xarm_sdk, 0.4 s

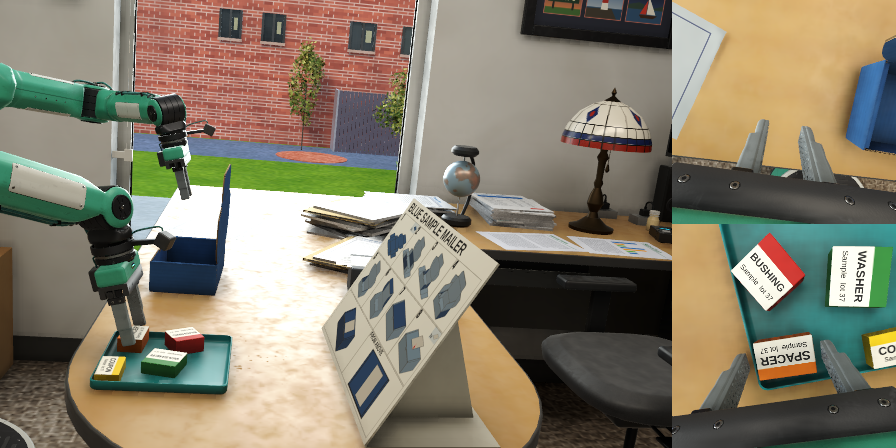R 529 -385 34, 25 -3 -97, -11 -99 0, 76. L 592 248 143, 26 -2 -96, -10 -99 0, 32. Base. Camera 628 -1559 502, 19 96 -22, 98 -17 9
right.set_servo_cartesian([529.4, -385.0, 34.5, -179.9, -14.7, -6.5])
right.set_gripper_position(584)
left.set_servo_cartesian([592.5, 248.3, 142.7, -179.9, -15.2, -5.9])
left.set_gripper_position(250)
base.move(0.0, 0.0, 0.0)

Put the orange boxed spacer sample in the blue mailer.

right.set_servo_cartesian([528.9, -384.7, 31.7, -179.9, -14.8, -6.5])
right.set_gripper_position(383)
left.set_servo_cartesian([592.3, 248.4, 142.7, -179.9, -15.3, -5.9])
